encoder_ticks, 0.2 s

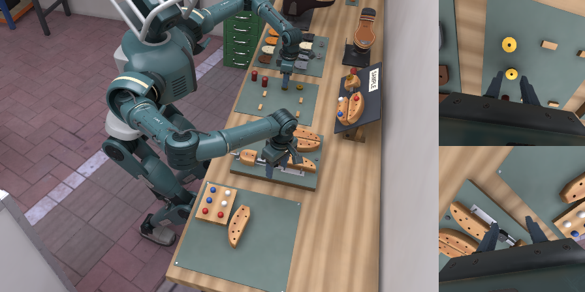R joints 106 38 -107 89 -77 84 -102, 512 -195 86, 1 0 -100, -49 -87 0, 57. L joints 98 64 -101 108 92 -85 47, 433 307 42, 0 0 -100, 5 -100 0, 37. Torso joints 263. Base. Camera 605 -991 1058, -23 63 -74, 94 33 -1
3257,2480,835,3057,1169,3001,885,57,3164,2777,901,3279,3096,1078,2579,37,263,0,0,2048

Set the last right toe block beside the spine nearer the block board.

3290,2592,803,3127,1161,3002,1090,57,3165,2777,901,3280,3096,1077,2579,37,263,0,0,2048
